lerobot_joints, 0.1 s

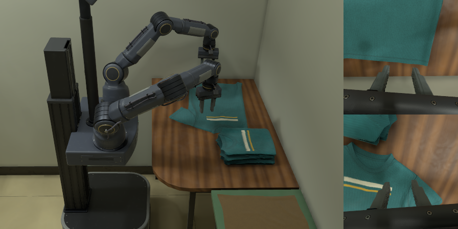R joints -1 53 46 77 129 -82 128, 510 -18 112, -1 0 -100, -96 -28 1, 43. L joints -11 43 -48 66 11 71 57, 550 397 112, 0 4 -100, -100 8 0, 45. Torso joints 414. Base. Camera 267 -1585 1163, 4 82 -57, 100 -3 3
{"right_j1.pos": -0.7, "right_j2.pos": 52.5, "right_j3.pos": 46.0, "right_j4.pos": 77.4, "right_j5.pos": 128.9, "right_j6.pos": -82.2, "right_j7.pos": 127.8, "right_grip.pos": 39, "left_j1.pos": -10.9, "left_j2.pos": 43.2, "left_j3.pos": -48.1, "left_j4.pos": 66.5, "left_j5.pos": 11.2, "left_j6.pos": 71.2, "left_j7.pos": 57.2, "left_grip.pos": 41, "t1.pos": 414.0, "forward.pos": 0.0, "left.pos": 0.0, "turn_left.pos": 0.0}

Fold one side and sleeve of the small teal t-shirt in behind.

{"right_j1.pos": -0.1, "right_j2.pos": 53.3, "right_j3.pos": 47.4, "right_j4.pos": 77.4, "right_j5.pos": 127.7, "right_j6.pos": -82.8, "right_j7.pos": 118.5, "right_grip.pos": 39, "left_j1.pos": -10.8, "left_j2.pos": 43.3, "left_j3.pos": -48.0, "left_j4.pos": 66.6, "left_j5.pos": 11.3, "left_j6.pos": 71.0, "left_j7.pos": 57.1, "left_grip.pos": 41, "t1.pos": 414.1, "forward.pos": 0.0, "left.pos": 0.0, "turn_left.pos": 0.0}
